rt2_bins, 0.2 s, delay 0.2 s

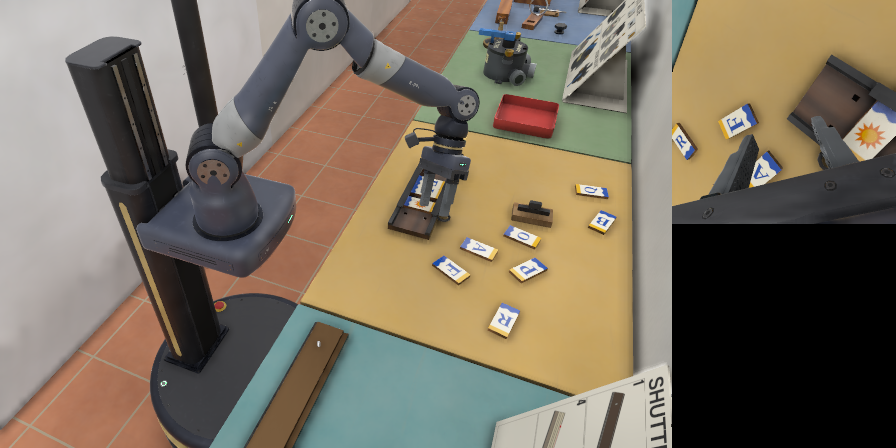R 514 139 86, -1 -43 -90, -74 61 -29, 60. Base. Camera 635 -730 795, -28 69 -67, 93 37 -1

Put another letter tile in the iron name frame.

0 137 115 125 108 132 184 115 128 128 128
